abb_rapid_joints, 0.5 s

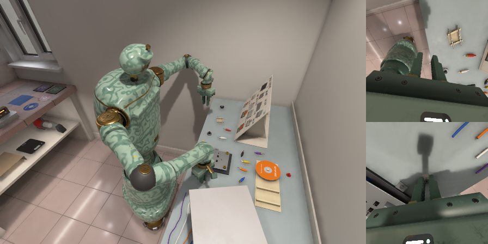R joints 94 41 -101 102 -125 92 66, 493 -193 17, 0 0 -100, -52 -86 0, 11. L joints 93 73 -79 129 129 -116 -21, 393 313 133, 1 0 -100, 91 -42 1, 21. Torso joints 269. Base. Camera 617 -753 857, -27 73 -63, 95 31 -5
T_ROB_R: MoveAbsJ [94.5,41.3,-100.5,102.0,-124.8,91.8,65.9], vmax, fine, tool0;
T_ROB_R: g_MoveTo 11.3;
T_ROB_L: MoveAbsJ [93.5,73.1,-79.1,128.7,128.9,-115.8,-20.9], vmax, fine, tool0;
T_ROB_L: g_MoveTo 20.8;
Set_torso [268.7];
Set_base [0.0,0.0,0.0];

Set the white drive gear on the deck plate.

T_ROB_R: MoveAbsJ [99.6,38.2,-98.6,103.0,-122.5,97.6,66.6], vmax, fine, tool0;
T_ROB_R: g_MoveTo 7.4;
T_ROB_L: MoveAbsJ [93.4,73.2,-79.1,128.6,128.9,-115.8,-21.0], vmax, fine, tool0;
Set_base [0.0,-0.1,0.0];
